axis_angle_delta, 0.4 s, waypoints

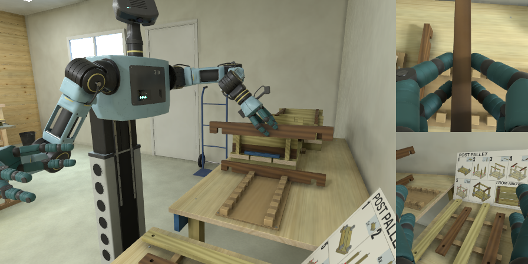R 293 -491 241, 87 49 -7, 48 -87 -12, 112, tips 19 -66 131, 19 66 131, -19 66 131, -19 -66 131. L 559 122 235, 67 8 -73, 13 -99 0, 11, tips 19 14 130, 19 -14 131, -19 -13 131, -19 14 130. Base. Camera 758 -715 399, -50 84 -20, 86 51 -1

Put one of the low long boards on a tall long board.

right position: 0.0 0.0 0.0; rotation: -0.97 -0.14 -0.18 0.1
left position: 0.9 13.2 2.2; rotation: 0.01 0.01 1.00 27.2; gripper: 0.0; thumb: 0.0 -2.6 -1.6; index: 0.0 4.0 -2.9; middle: 0.0 4.0 -2.9; ring: 0.0 -3.8 -2.7
base: 0.0 0.0 0.0
